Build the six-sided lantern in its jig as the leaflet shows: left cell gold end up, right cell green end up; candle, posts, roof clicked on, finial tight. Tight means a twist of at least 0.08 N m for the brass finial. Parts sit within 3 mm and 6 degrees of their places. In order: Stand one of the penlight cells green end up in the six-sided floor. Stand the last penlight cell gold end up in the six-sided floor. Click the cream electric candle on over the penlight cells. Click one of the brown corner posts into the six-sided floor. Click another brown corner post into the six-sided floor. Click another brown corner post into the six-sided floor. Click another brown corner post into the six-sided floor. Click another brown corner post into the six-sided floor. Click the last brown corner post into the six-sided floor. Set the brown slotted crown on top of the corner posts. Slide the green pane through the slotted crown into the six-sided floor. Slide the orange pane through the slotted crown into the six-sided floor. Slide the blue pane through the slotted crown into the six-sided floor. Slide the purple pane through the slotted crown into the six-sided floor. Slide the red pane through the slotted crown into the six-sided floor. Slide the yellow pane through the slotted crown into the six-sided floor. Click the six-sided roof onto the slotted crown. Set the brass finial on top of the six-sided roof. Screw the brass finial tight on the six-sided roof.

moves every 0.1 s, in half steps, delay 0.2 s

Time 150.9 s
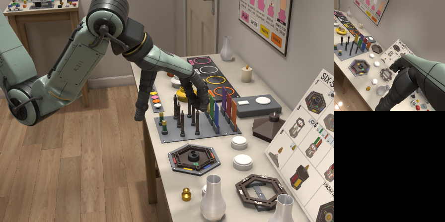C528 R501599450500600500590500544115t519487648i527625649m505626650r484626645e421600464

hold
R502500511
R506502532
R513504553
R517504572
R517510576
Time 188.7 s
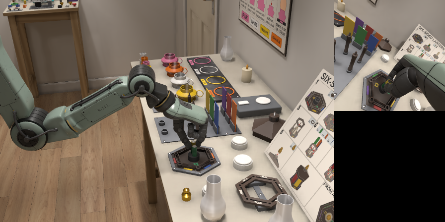C528 R517658503507600501599493512000t519543648i521571650m508554576r487552568e405636492

Ri500501500
Rt500499500i500501500
Rt500497500i499503500
Rt500494500i499505500m500499503r500499503
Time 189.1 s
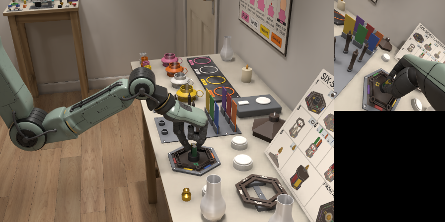C528 R517659503507600501599493512003t519541648i521573650m508554576r487552568e404636492

R500496500i499504500m500500505r500499506
R500478500i500502500m500499509r500499506
R499458502r500499506
R505444510500506500500t501499500m500501505r500498505
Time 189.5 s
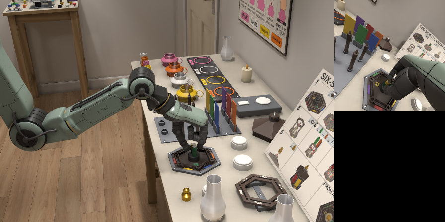C528 R517659503507600501599493512009t519537648i520577650m508553578r487551571e404636492

R511440521500512500500m500500503r500498505
R526440541500518500500m500500503
R536440558500522500500
R541440568500522500500m499500502
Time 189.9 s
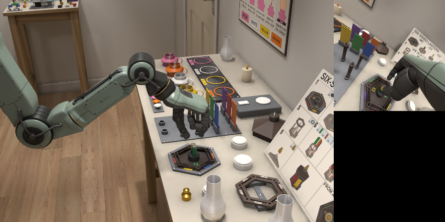C528 R519648505508600501599492507011t520535648i521578650m508553586r487549578e409635493

R541440570500524500500m499500502
R541438568498524499500
R541438568498524499500m500500501
R536448560500520500500
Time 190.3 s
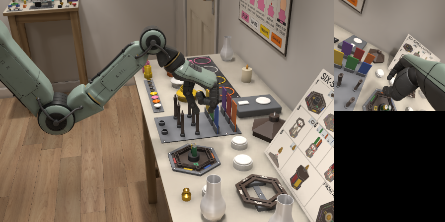C528 R527635519507600500599493490011t520535648i521578650m508553589r487548579e423628502

R529460549500516500500
R520482533500514500500
R512502519500512500500
hold
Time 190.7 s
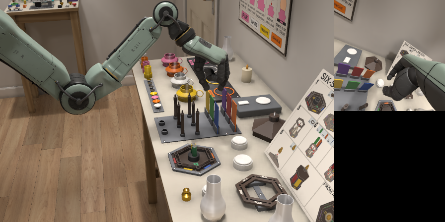C528 R535623532507600498596493474011t520535648i521578650m508552590r487548579e435618513

R501502503
R500500500501500498500
hold
hold
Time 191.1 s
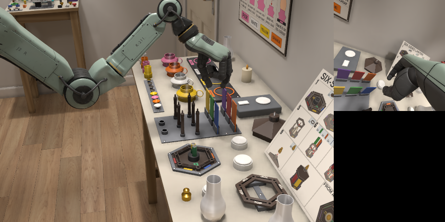C528 R537623534507600497595493469011t520535648i521578650m508552590r487548579e436616515

B506500505
B518500514
B530501525
R508506507 B540501534
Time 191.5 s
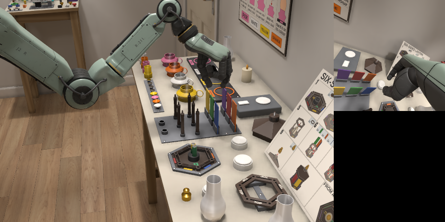C528 R537623535507600498595492469011t520535648i521578650m508552590r487548579e436617516

R505506508 B547502539
B553502543
R497498501 B554502544
B554502543
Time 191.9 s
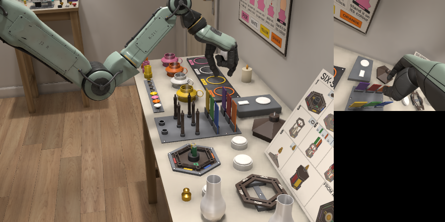C528 R546624561507600499597492479011t520535648i521578650m508552590r487548579e447617531

B550502541
B543502536
B534501528
B524501518
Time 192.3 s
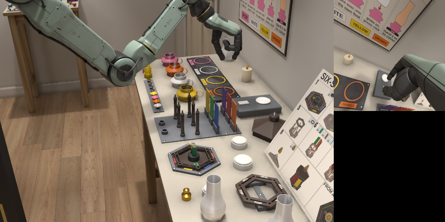C528 R554624597508600499599492492011t520535648i521578650m508552590r487548579e460617555

R498496493 B512500509
hold
hold
hold
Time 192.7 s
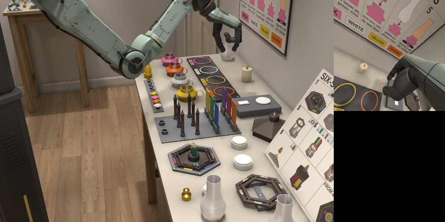C528 R556624615508600499600492498011t520535648i521578650m508552590r487548579e465617567

hold
hold
hold
hold
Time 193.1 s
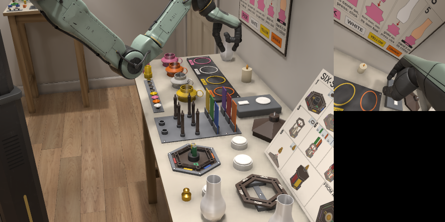C528 R556623614508600500600492498011t520535648i521578650m508552590r487548579e465617566

R514506516500496500500t500498500i500501500
R530516534499490502500t499497500i499502500
R539520544499488502500t500495500i499504500
R542522547500488500500t500498500i499502500
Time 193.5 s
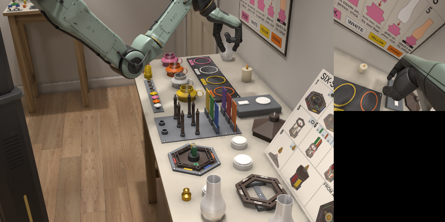C528 R557624615508600500600492499011t520535648i521578650m508552590r487548579e466616567

R544520548502486501500t500496500i499505500
R542520549502486501500t500499500i500502500
R542520549502488501500t500495501i499505500
R542522549502486501500t500498501i500501500
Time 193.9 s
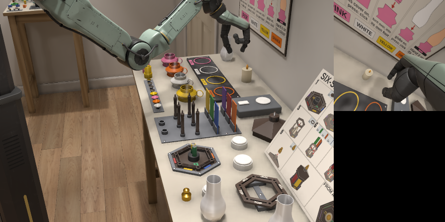C528 R566629626506600500599494509017t519531648i520581650m508553590r487548579e472610571

R542522547500486500500t500496500i499504500
R539526544500486500500t500500499i500501500
R531532537503486499500t500497500i499504500
R524540528503488499500t500499500i500501500
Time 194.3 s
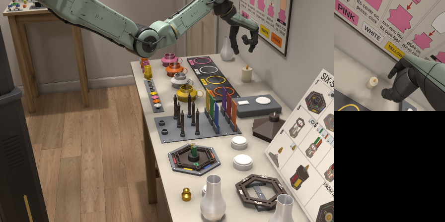C528 R576634636504600500598496519023t519527649i520585650m508553590r487548579e478600575

R514544516502490501500t500496500i500504500
R506538506502492501500t500493500i500506500
R501526503
R500508500
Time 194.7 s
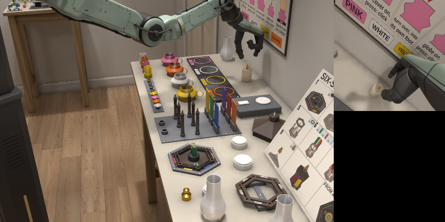C528 R581642642503600501596497528026t519525649i520588650m508553590r487548579e483593577

R500500500501500498500
hold
hold
R497516501
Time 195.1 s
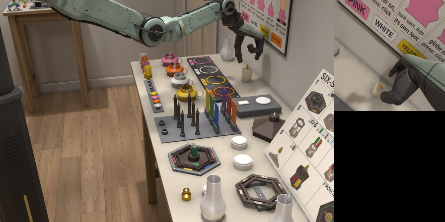C528 R581645643503600501595496530035t519519649i520593650m508553590r487548579e483593577

R496534501
R495546502
R497548503
R499544502
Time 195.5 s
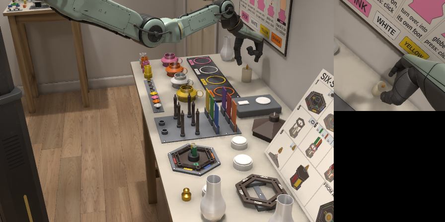C528 R581648643504600501595496530035t519519649i520593650m508553590r487548579e482594577

R500536500
R500518500
hold
R500500500
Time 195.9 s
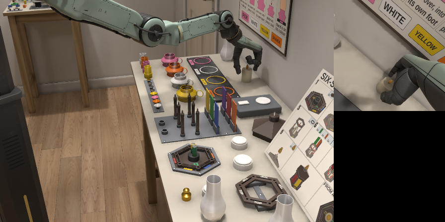C528 R581658643503600501595496530035t519519649i520593650m508553590r487548579e483593577

hold
hold
hold
Rt501506500i500496500
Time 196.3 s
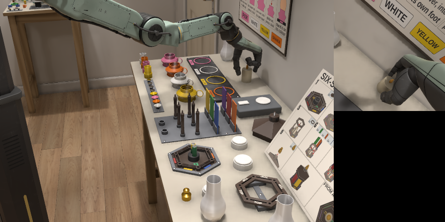C528 R581659643504600501595496529035t519518649i520593650m508553590r487548579e483593577

Rt501509500i500493500
R499500497t500512500i500490500
Rt500510500i501489500
R500500500t500504499i500494499m500500499
Rt502518495i503480494m500500497r500500498
